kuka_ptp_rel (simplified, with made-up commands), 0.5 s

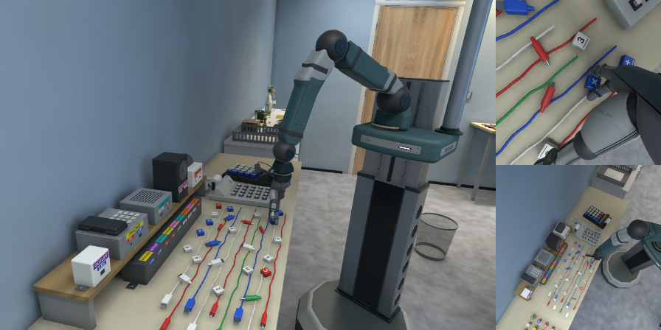R joints 22 55 108 16 116, 500 -151 857, 45 40 -80, -60 -53 -60, 96, tips 26 -10 124, 27 140 102, 4 113 125. Torso joints 776. Base. Camera 1252 452 1373, -67 -67 -32, -71 70 5

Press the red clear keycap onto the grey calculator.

PTP_REL {A1 1.70, A2 -1.55, A3 5.26, A4 -3.83, A5 -47.69}
SET_middle({middle_x 0.0, middle_y -0.2, middle_z -1.0})
